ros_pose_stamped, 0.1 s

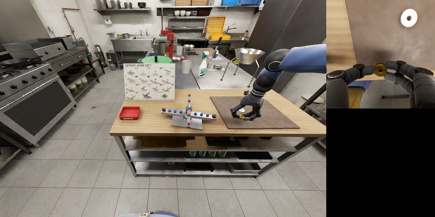R 684 -433 907, -1 1 -100, -2 -100 -1, 20, tips 0 -25 159, 15 18 160, -15 18 160. Base. Camera 139 3 1409, 75 9 -65, 12 -99 -1
pose: {position: {x: 0.6839, y: -0.4332, z: 0.9073}, orientation: {x: -1.000, y: 0.009, z: 0.004, w: 0.003}}
gripper: {position: 0.0203}
thumb: {thumb_x: 0.0000, thumb_y: -0.0246, thumb_z: 0.1586}
index: {index_x: 0.0152, index_y: 0.0181, index_z: 0.1601}
middle: {middle_x: -0.0152, middle_y: 0.0183, middle_z: 0.1602}
base: {forward: 0.0000, left: 0.0000, turn_left: 0.000}

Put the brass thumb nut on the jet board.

pose: {position: {x: 0.6846, y: -0.4343, z: 0.8766}, orientation: {x: -1.000, y: 0.008, z: 0.001, w: 0.002}}
gripper: {position: 0.0057}
thumb: {thumb_x: 0.0000, thumb_y: -0.0155, thumb_z: 0.1546}
index: {index_x: 0.0152, index_y: 0.0108, index_z: 0.1569}
middle: {middle_x: -0.0152, middle_y: 0.0113, middle_z: 0.1573}
base: {forward: 0.0000, left: 0.0001, turn_left: 0.000}
